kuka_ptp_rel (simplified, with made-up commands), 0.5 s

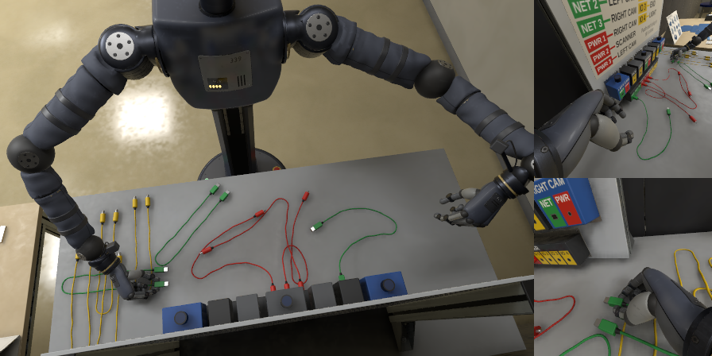R joints 62 55 -120 68 -135 -28 -89, 534 -310 13, 4 73 -69, 100 -6 0, 4, tips 16 31 124, 16 57 126, 6 43 72, -10 40 65, -21 40 58. L joints 55 66 -36 55 112 -96 -42, 501 491 296, -29 -37 -88, -79 62 0, 15, tips 15 -25 124, 15 -68 125, 7 -43 74, -10 -40 66, -22 -39 60. Torso joints 853. Base. Camera 709 5 1108, -40 7 -91, 15 99 1

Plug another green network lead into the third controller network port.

R: PTP_REL {A1 3.95, A2 3.27, A3 -0.90, A4 5.65, A5 -1.42, A6 2.86, A7 0.88}
R: GRIP(0.0)
R: SET_thumb({thumb_x -0.2, thumb_y -4.9, thumb_z 2.3})
R: SET_index({index_x -0.7, index_y 4.2, index_z 2.4})
R: SET_middle({middle_x 0.1, middle_y 0.3, middle_z -4.5})
R: SET_ring({ring_x 0.2, ring_y -0.2, ring_z -4.5})
R: SET_little({little_x 0.3, little_y 0.7, little_z -2.3})
L: PTP_REL {A1 -0.17, A2 0.15, A3 0.07, A4 0.09, A5 0.15, A6 0.03, A7 -0.08}
